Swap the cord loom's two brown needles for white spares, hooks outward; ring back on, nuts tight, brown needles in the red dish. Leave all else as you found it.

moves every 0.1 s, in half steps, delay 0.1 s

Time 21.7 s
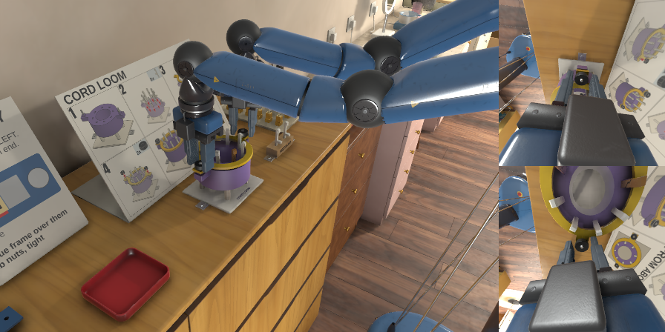C536 R500635472500600500405500530034e578590482 L478635437500600500426500568033e554582412

R502500500500608500500 L500500500500610500500
R500500500500610500500 L500500500500610500500
R500500500498610500500 L500498500500610500500
R500498500498610500500 L502498500500610500500
R502498502500610500500 L502498500500608500500
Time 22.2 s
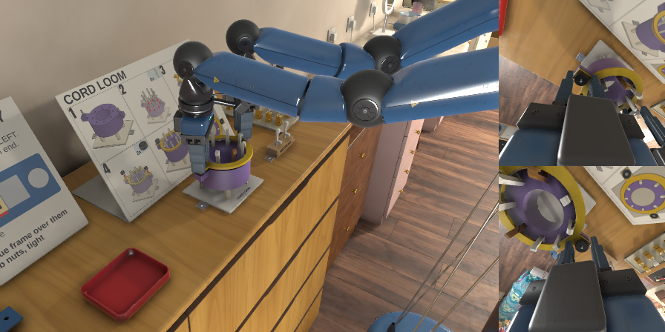C536 R500635471500600500478500598034e578590481 L478635437500600500522500598033e553581412

R502498500500608500500 L500500500500608500500
R502500500500608500500 L500500500500610500500
R500500500500610500500 L502498500500610500500
R500498500500610500500 L502498500500610500500
R500498500498608500500 L500500500500608500500
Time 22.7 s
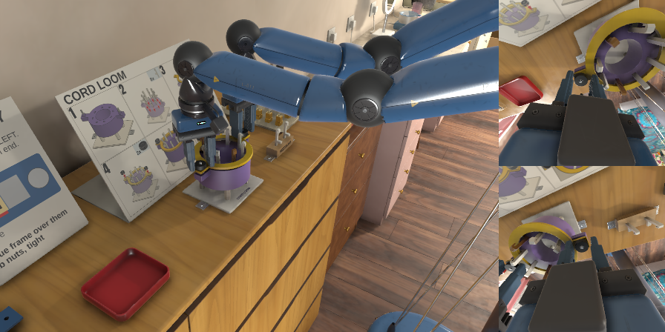C536 R500635472500600500573500568034e578589481 L478635437501600500595500531033e553581412

R500500500498610502500 L500500500502610500500
R500500500500610500500 L500498500502610500500
R502500500500610500500 L500498500500610500500
R502498500500610500500 L500498500500610502500
R502498500500610500500 L502500500500610500500
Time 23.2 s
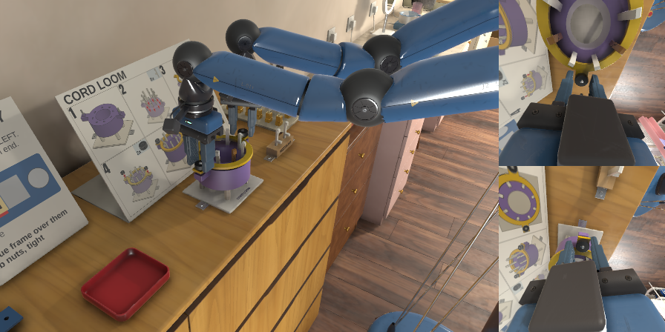C536 R500635472500600500596500471034e578589482 L478635437501600500574499433033e553581412

R500498500500602500481 L502500500500602500481
R500500500500564500500 L500498500500564500500
R500500500500516500500 L500498500500516500500
R500498500500460500500 L500498500500458500500
R500498500500414502500 L500500500500414500500
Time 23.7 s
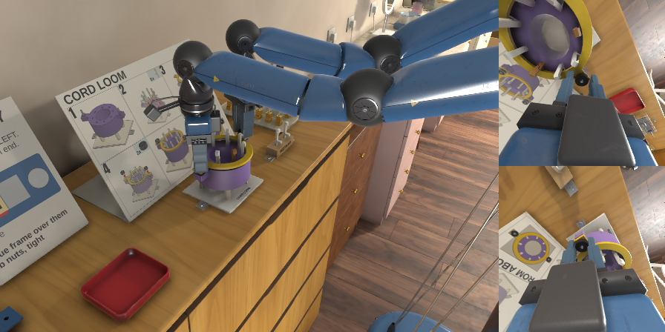C536 R500635471500600500555500417024e578589482 L478635437501600500515499401025e553581412

R500498500500392502500 L500500502500394500500
R500498500500390500500 L500500502500390500500
R500498500500390500500 L502500500500390500500
R500498500500390500500 L502500500500392500500
R500498500500390500500 L502500500500390500500
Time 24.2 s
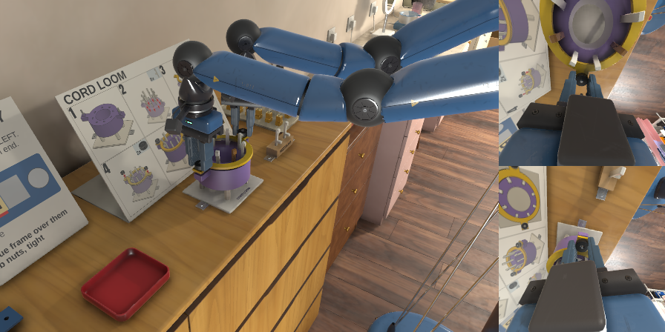C536 R500635471500600500600500496024e578590482 L478635437501600500589500454024e553581412

R500498502500390500500 L502500500498390500500
R500498502500392500500 L502500500498390500500
R500498502500392500500 L502500500500390500500
R500498502500390502500 L502500500500390500500
R500498502500390502500 L502500500500392500500
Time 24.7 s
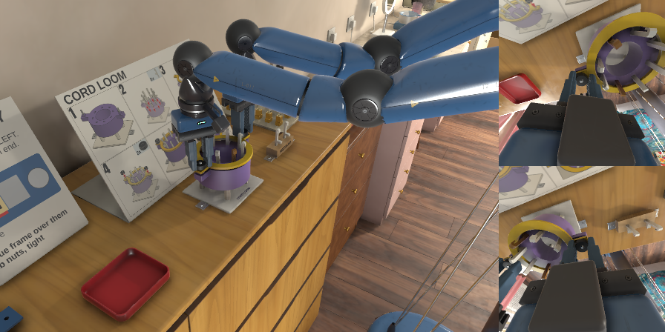C536 R500635471500600500554500584024e578589482 L477635437500600500584500554024e553581412

R500498502502390500500 L504500501500390498500
R500498502502390500500 L504500501500390498500
R500498502500390500500 L504500501500390498500
R500498502500392502500 L504500501500390498500
R500498502500390502500 L504500501500390500500
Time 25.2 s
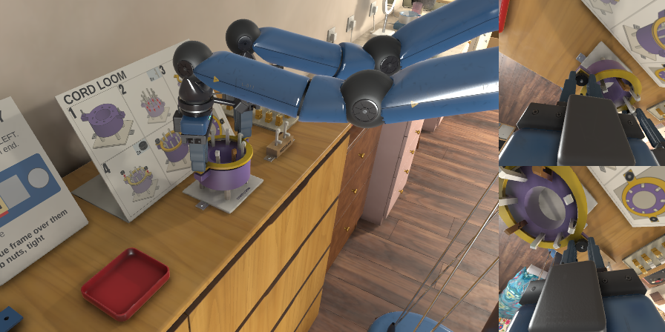C536 R500635471500600500454500589024e578589482 L477635436500600500496500600024e553581412

R500498502502390500500 L504500501500392500500
R500498502502392502500 L504500501500392498500
R500498502500390502500 L502500502500390498500
R500498502500390500500 L503500504500390500500
R500498502500390500500 L503500504500390500500
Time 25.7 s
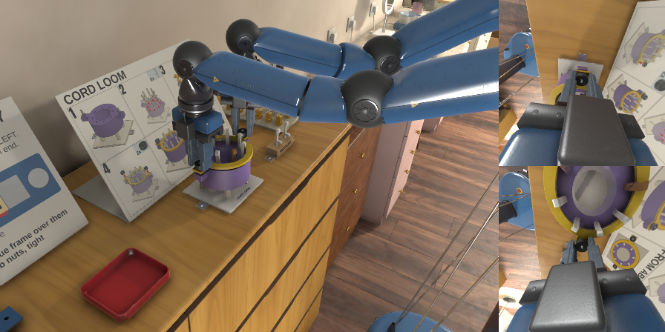C536 R500635471500600500400500505024e578589482 L477635436500600500412500547024e553581412

R500498502500390500500 L503500504500390500500
R500498502500390500500 L503500504500392500500
R500498502500390500500 L503500504500390498500
R500498502500398500510 L503500504500398500510
R500498502500436500509 L502500502500436500500
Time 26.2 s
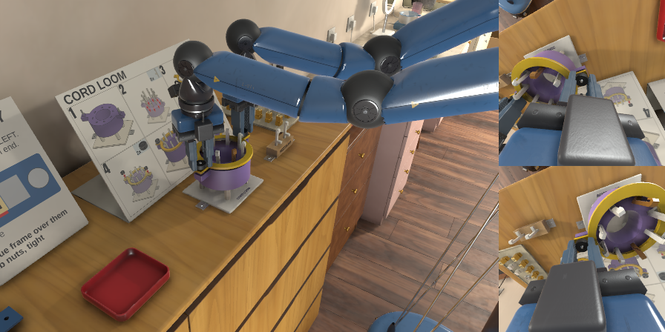C536 R500635471500600500446500416024e578589482 L478635436500600500415500447024e553581412

R500498502500476502500 L500500502500474500500
R500498502500494502500
hold
hold
hold
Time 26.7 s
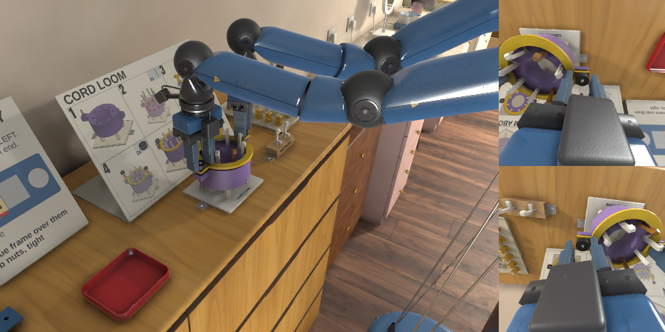C536 R500635472499600500473500404033e578590482 L478635437500600500435500424034e554582412

hold
L502498500
hold
R500500500
hold
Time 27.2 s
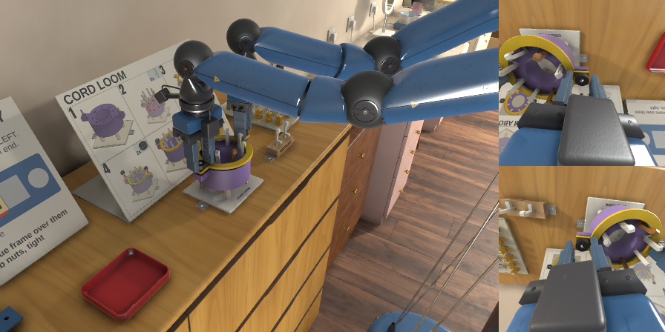C536 R500635472499600500473500404033e578590482 L478635437500600500435500424034e554582412

hold
R502498500500546500500 L500500500500546500500
R502498500500592500500 L500500500500592500500
R500500500500608500500 L502498500500608500500
R500500500500610500500 L502498500500610500500
R502498500498610500500 L500500500500610500500
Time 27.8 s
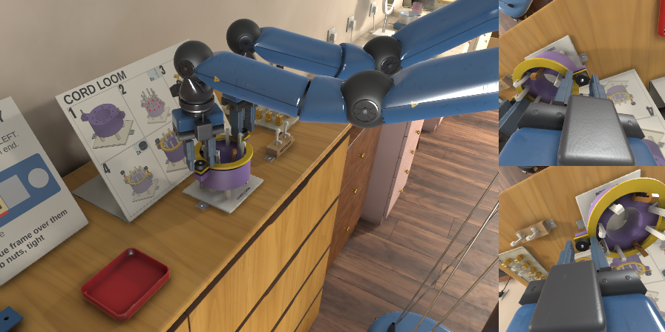C536 R500635472500600500427500432033e578590482 L478635437500600500405500470034e554582412

R502498500498610500500 L500500500500610498500
R500500500500610500500 L500498500500610498500
R500500500500610500500 L500498500502610500500
R500500500500608500500 L502498500502608500500
R502500500500610500500 L502500498500608500500
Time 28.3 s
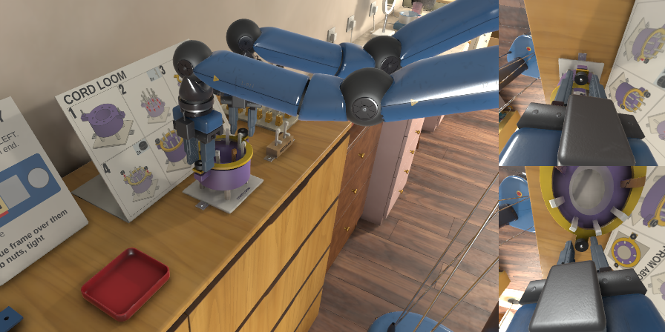C536 R500635472500600500405499530033e578590482 L478635437501600500426500568034e553581412

R502498500500610500500 L500498500500610500500
R502498500498608500500 L500498500500610500500
R500498500498610500500 L500498500500610500500
R500500500500610500500 L502500500500610500500
R500500500500610500500 L502500500502610500500
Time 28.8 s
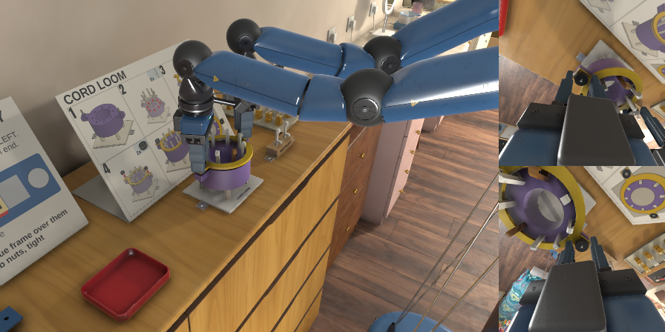C536 R500635472500600500478500598033e578590482 L478635437501600500521500598034e553581412

R500500500500610500500 L502500500502610500500
R500498500500610500500 L500498500500610500500
R502498500500608500500 L500498500500608500500
R502500500498608500500 L500500500500608500500
R500500500498610502500 L502500500500610500500
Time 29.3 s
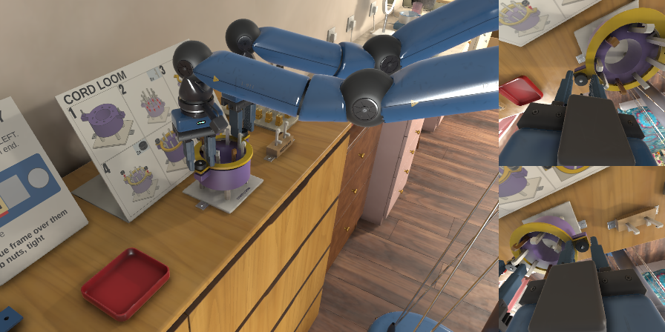C536 R500635472500600500573500568033e578589481 L478635437501600500595499531034e553581412

R500498500500610500500 L502498502500610500500
R502498500500610500500 L500498500500610500500
R502498500500610500500 L500498500502610500500
R502500500500608500500 L500500500502608500500
R500500500500608500500 L500500500500608502500
